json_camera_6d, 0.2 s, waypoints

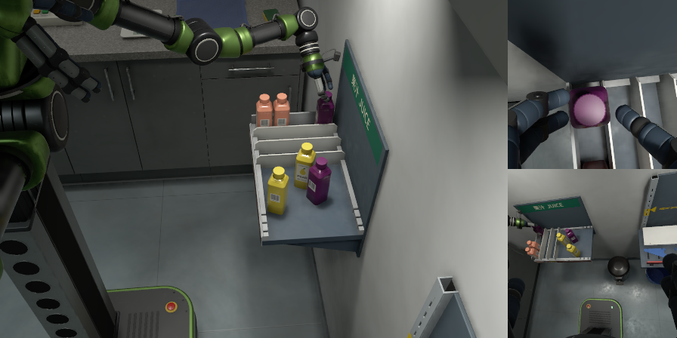R -233 -165 686, 61 33 72, 20 82 -54, 126, tips 0 -75 146, 12 74 147, -12 74 147. L 233 -247 1604, 42 66 63, -12 72 -68, 44, tips 0 31 145, 12 -30 147, -12 -30 146. Base. Camera 2090, 0 -69 -73
{"right": {"position": [-0.233, -0.165, 0.686], "rotation": [0.765, -0.472, -0.437, 0.198, 0.819, -0.538], "gripper": 0.126, "thumb": [0.000, -0.075, 0.146], "index": [0.012, 0.074, 0.147], "middle": [-0.012, 0.074, 0.147]}, "left": {"position": [0.233, -0.247, 1.604], "rotation": [0.901, -0.207, -0.381, -0.120, 0.724, -0.680], "gripper": 0.044, "thumb": [0.000, 0.031, 0.145], "index": [0.012, -0.030, 0.147], "middle": [-0.012, -0.030, 0.146]}, "base": [0.000, 0.000, 0.000]}

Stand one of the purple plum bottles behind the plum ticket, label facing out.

{"right": {"position": [-0.234, -0.166, 0.686], "rotation": [0.765, -0.473, -0.438, 0.199, 0.819, -0.538], "gripper": 0.126, "thumb": [0.000, -0.075, 0.146], "index": [0.012, 0.074, 0.147], "middle": [-0.012, 0.074, 0.147]}, "left": {"position": [0.232, -0.241, 1.612], "rotation": [0.903, -0.213, -0.374, -0.111, 0.724, -0.681], "gripper": 0.044, "thumb": [0.000, 0.031, 0.145], "index": [0.012, -0.030, 0.147], "middle": [-0.012, -0.030, 0.146]}, "base": [0.001, 0.000, -0.001]}
